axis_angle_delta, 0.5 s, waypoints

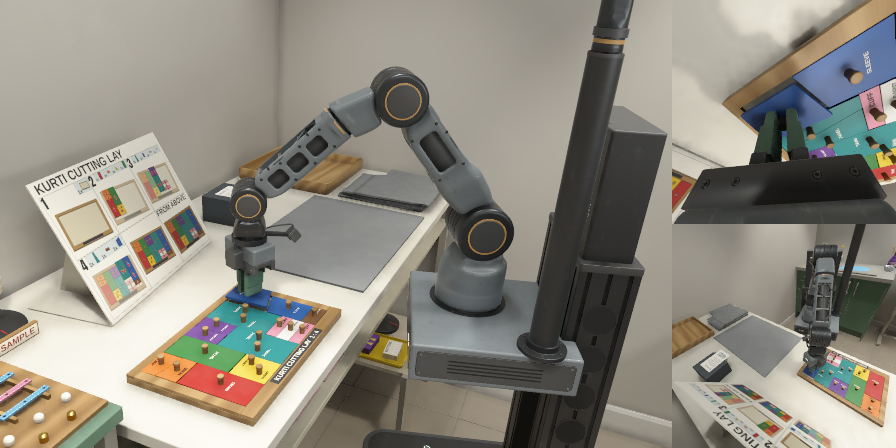R 508 87 49, 0 -1 -100, -78 63 0, 10. Base. Camera 255 1140 651, 7 -92 -39, -99 -10 5

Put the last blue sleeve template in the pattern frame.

position: 0.1 -0.2 -0.6; rotation: 0.05 -0.18 -0.98 0.6; gripper: 0.0
